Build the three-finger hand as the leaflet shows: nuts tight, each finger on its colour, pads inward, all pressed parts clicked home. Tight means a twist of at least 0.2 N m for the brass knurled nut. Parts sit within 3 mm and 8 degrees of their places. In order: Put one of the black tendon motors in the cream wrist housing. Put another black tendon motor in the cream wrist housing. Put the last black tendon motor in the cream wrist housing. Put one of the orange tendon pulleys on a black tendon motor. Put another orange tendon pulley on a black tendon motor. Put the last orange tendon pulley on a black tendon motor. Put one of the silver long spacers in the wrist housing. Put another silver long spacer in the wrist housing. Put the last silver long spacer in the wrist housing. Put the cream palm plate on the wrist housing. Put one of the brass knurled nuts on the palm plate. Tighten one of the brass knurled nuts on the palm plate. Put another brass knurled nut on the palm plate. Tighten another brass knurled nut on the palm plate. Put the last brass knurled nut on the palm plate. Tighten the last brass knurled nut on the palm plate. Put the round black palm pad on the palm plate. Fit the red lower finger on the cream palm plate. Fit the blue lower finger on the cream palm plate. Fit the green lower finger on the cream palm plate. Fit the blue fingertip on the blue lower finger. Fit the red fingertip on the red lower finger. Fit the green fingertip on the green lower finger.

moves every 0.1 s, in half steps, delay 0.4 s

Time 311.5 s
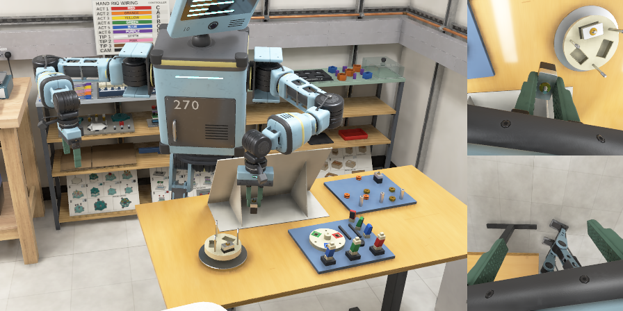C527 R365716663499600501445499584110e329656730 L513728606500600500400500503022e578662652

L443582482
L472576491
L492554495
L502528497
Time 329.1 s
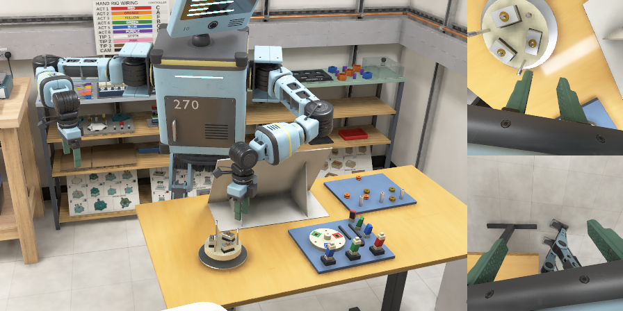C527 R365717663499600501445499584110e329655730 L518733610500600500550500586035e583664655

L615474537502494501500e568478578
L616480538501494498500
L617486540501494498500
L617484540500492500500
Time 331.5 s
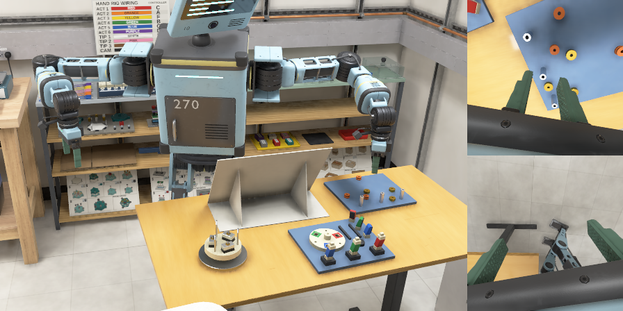C527 R365716663499600501445499584110e329655730 L638735689500600500522500597035e614653760

L494550597500494500500e468492541
L497546567e487484516
L499536538e500492500
L500520514
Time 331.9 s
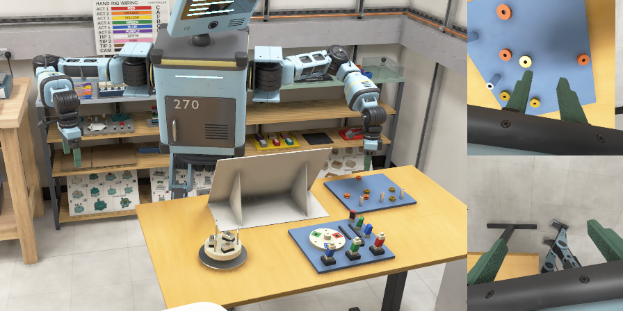C527 R365716663499600501445499584110e329655730 L637747717499600500517500598035e605652775

L499508504
hold
hold
L500520500
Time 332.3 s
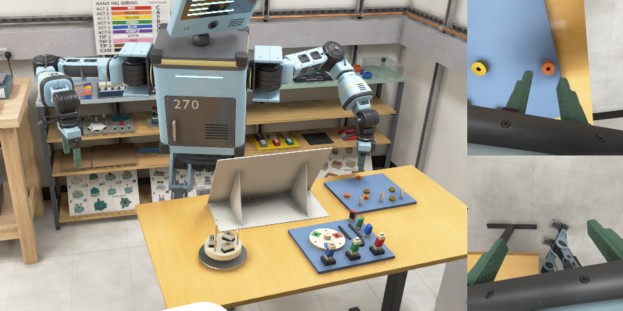C527 R365716663499600501445499584110e329655730 L637754727500600500516500599035e604650777

L500542500
L502550501
L502544501e509526489
L500526500
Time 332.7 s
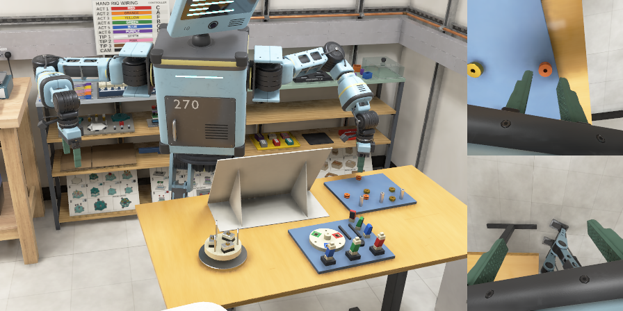C527 R365716663499600501445499584110e329655730 L636757727500600500516500599035e604651776

hold
hold
hold
L500500500500500500478
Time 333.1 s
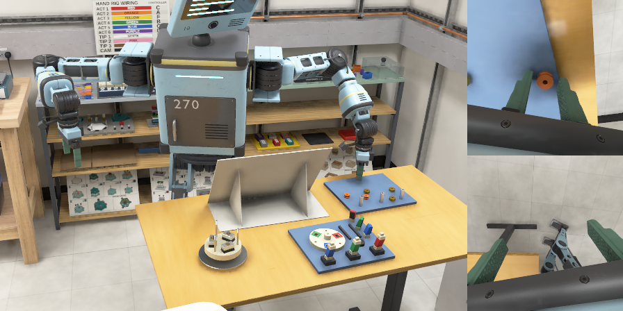C527 R365716663499600501445499584110e329655730 L637765727500600500516500599035e606656774

hold
hold
hold
L500496500
L501478498
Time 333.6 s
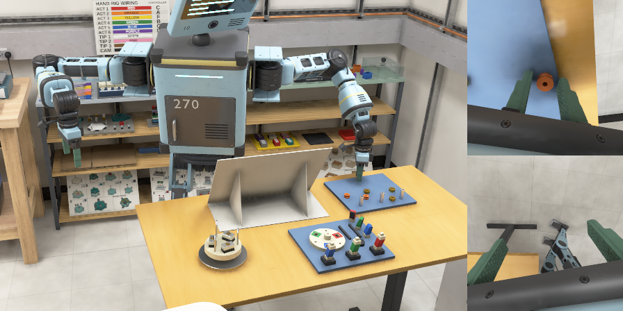C527 R365716663499600501445499584110e329655730 L637765727500600500516500599026e606656774

L501456491
L501436462e498474499
L502424432e508478484
L505430405e524486463
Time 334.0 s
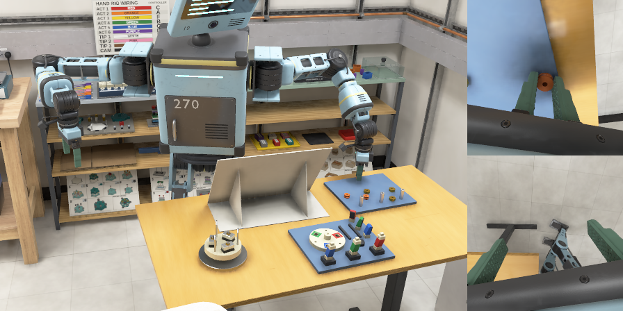C527 R365716663499600501445499584110e329655730 L637764727500600500516500599021e606655774

L506438389e534496448
L505444382e538504434
L504444383e536506430
L503444382e534508426
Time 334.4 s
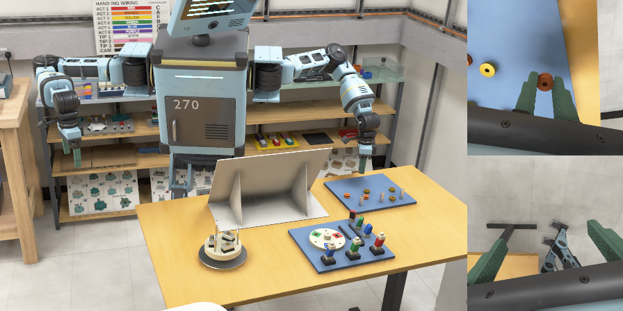C527 R365716663499600501445499584110e329655730 L637750717500600500516500599021e608650771

L497444384e531510423
L486448383e527512422
L473450384e523512417
L456456388500498500500e518510414
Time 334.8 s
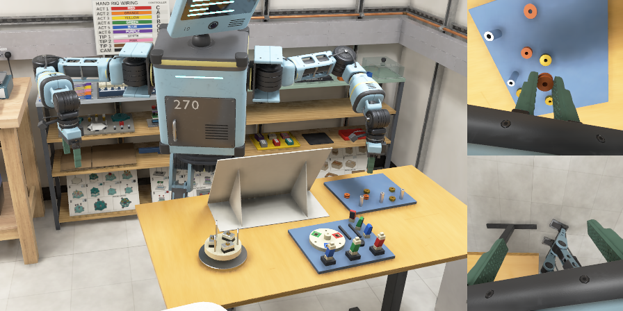C527 R365716663499600501445499584110e329655730 L638738692500600500516500599021e616651756

L441462392e513510418
L426468401
L415474411
L401484421
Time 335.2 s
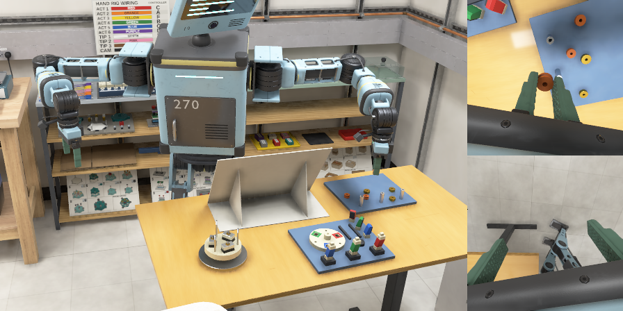C527 R365716663499600501445499584110e329655730 L634726666500600501516500599021e621653738

L394488428
L388494437
L384498443
L381500449
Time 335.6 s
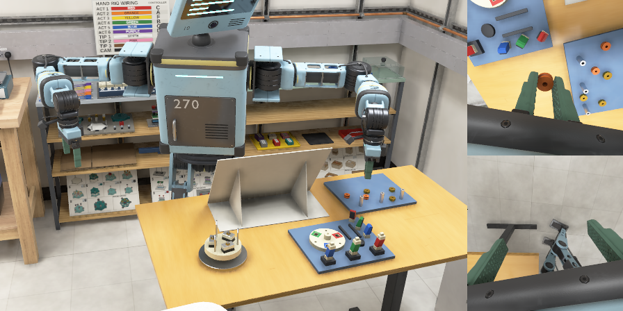C527 R365716663499600501445499584110e329655730 L614720644500600501515499599021e622655720

L380504450
L379506452e468506410
L380508453e460504407
L379508455e452508409
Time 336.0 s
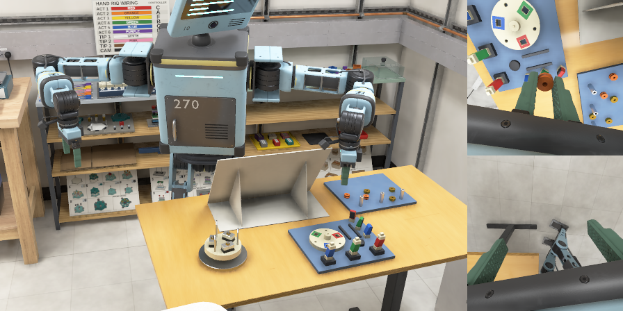C527 R365716663499600501445499584110e329655730 L592719633500600501515499599021e619657702

L381512456e444510411
L380516457
L379520459
L380520460
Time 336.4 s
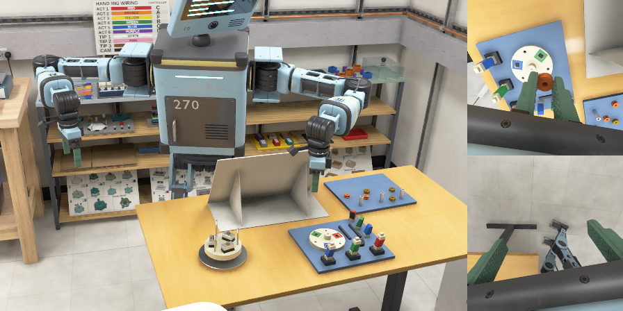C527 R365716663499600501445499584110e329655730 L566720623500600501515499599021e610659682

L379524462
L378526464
L377528465e402514438
L379530466
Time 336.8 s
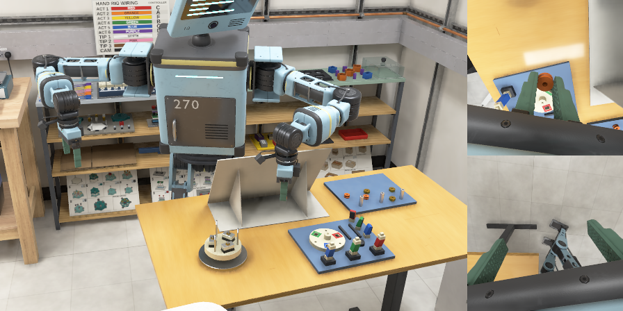C527 R365716663499600501445499584110e329655730 L540724614500600501515499599021e594662663

L381532466
L391544469
L408556473
L444560483
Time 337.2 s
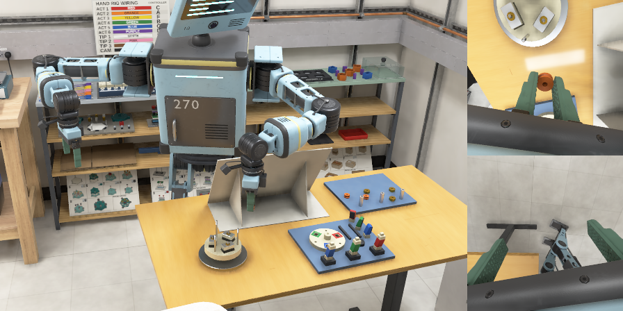C527 R365716663499600501445499584110e329655730 L510731605500600501515499599021e572666649

L477550492
L497530498
hold
hold
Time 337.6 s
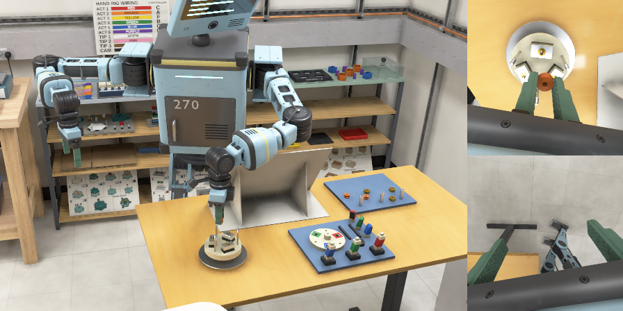C527 R365716663499600501445499584110e329655730 L491740600500600501515499599021e552672644

hold
hold
L500504500
L501508498
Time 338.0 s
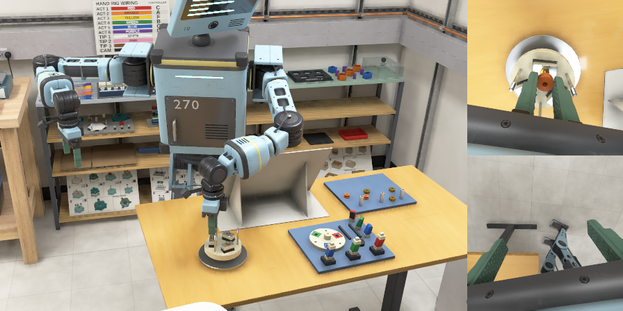C527 R365716663499600501445499584110e329655730 L490745599500600500515500599021e551674645

L498510499
L498508499
L500508500
L501510498
L500510500
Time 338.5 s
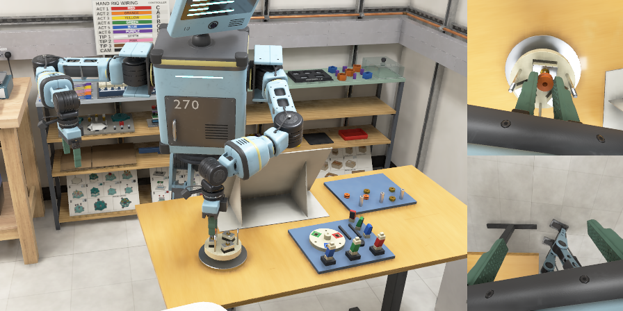C527 R365716663499600501445499584110e329655730 L490746599500600501515499599021e550675645

L500510500
L500510500
L500512500
L500512500
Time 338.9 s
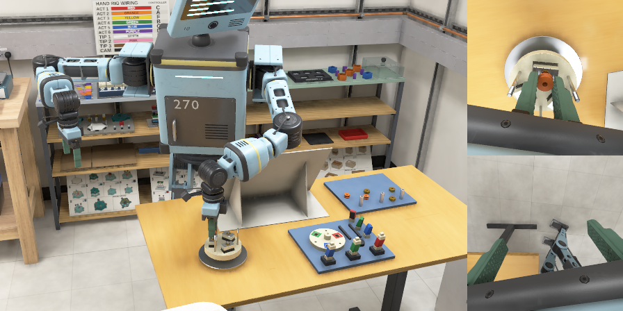C527 R365716663499600501445499584110e329655730 L490748599500600501515499599021e550676645

L500512500
L500512500
L500516500
L500500500
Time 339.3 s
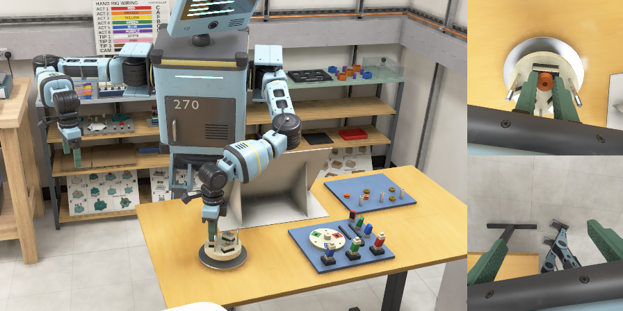C527 R365716663499600501445499584110e329655730 L490751599500600501515500599021e549677645

hold
hold
hold
hold
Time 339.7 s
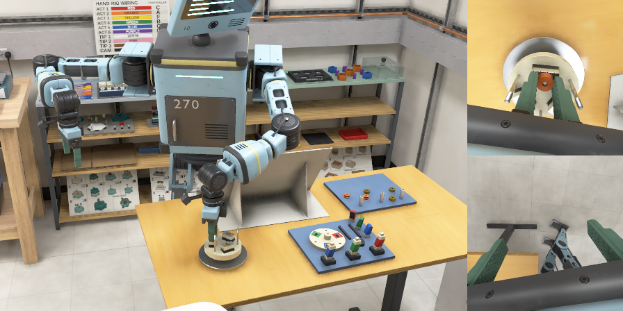C527 R365716664499600501445499584110e329655730 L490751599500600500515500599021e549677645

hold
L500502500500500500515
L500502500500500500509
L502500501
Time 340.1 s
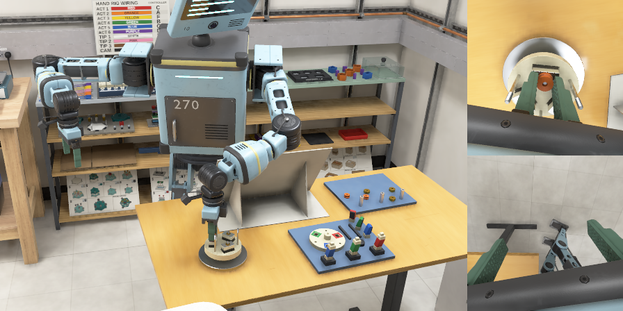C527 R365716663499600501445499584110e329655730 L490751599500600500515500599021e549677645

hold
hold
hold
L500480500
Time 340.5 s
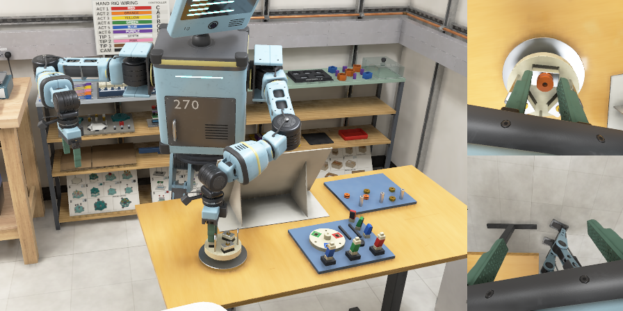C527 R365716663499600501445499584110e329655730 L490751599500600500515500599030e549677645

L502454501
L516422505500498500500
L536404511500494500500
L562406519500492500500
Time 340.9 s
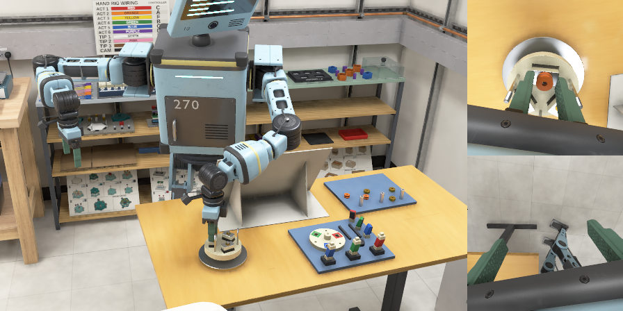C527 R365716663499600501445499584110e329655730 L490748599500600500515500599030e550676645

L587422528503490499504
L605444533502486501500
L615462537500484500500
L621478538501484498500
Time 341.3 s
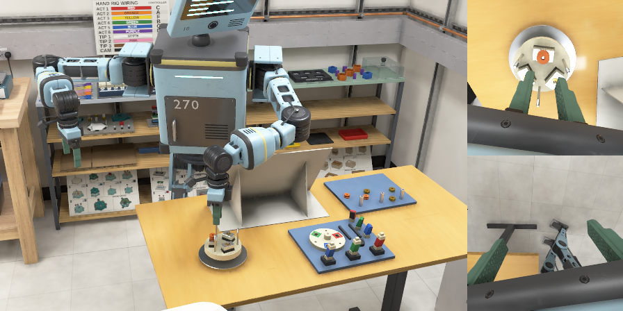C527 R365716663499600501445499584110e329655730 L497731602500600500512500599030e561667645

L619486537503486499500
L621492541502486501500
L620494543500484500500
L620494543501484498500e578486582
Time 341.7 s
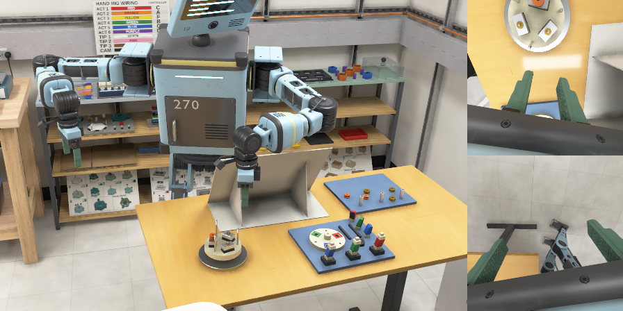C527 R365716663499600501445499584110e329655730 L521722609500600500501500600034e583662655

L617494543501484498500e568484583
L616496545500484500500e566488593
L617500548502486501500e556492594
L617496548501486498500
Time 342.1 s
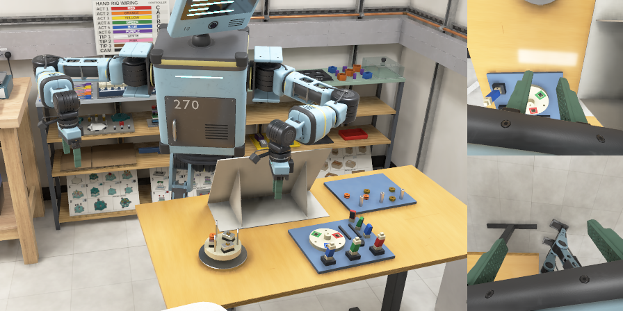C527 R365716663499600501445499584110e329655730 L547720618500600500490500599034e602660672

L616498549501484498500
L615500551501484498500
L615498551500486500500
L614500553500486500500
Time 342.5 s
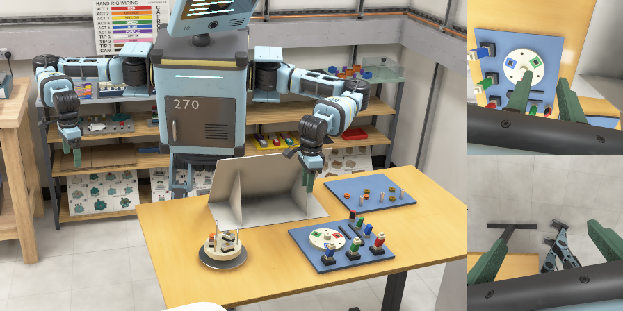C527 R365716663499600501445499584110e329655730 L573719628500600500478500598034e615658692

L614504555500484500500
L610508558501484498500
L607512563501484498500
L601522568500484500500e500494569
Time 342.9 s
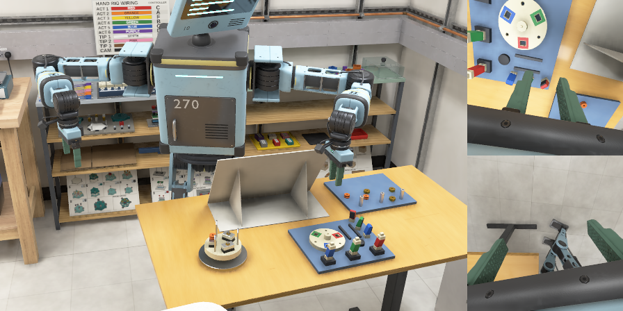C527 R365716663499600501445499584110e329655730 L601719640500600500466500594034e621656712

L594532576500484500500e497498567
L580544583500484500500e495496563
L562556588500484500500e492492564
L538572592500486500500e490492560
